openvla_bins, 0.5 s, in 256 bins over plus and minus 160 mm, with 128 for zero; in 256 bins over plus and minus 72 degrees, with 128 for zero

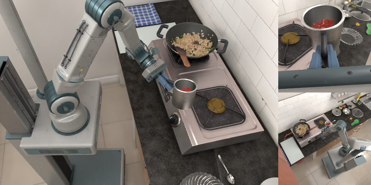R 133 -27 1096, 68 73 -11, -61 47 -64, 11. Base. Camera 1100, -1 -61 -79

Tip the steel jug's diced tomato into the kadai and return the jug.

177 47 132 111 94 95 0 128 128 128
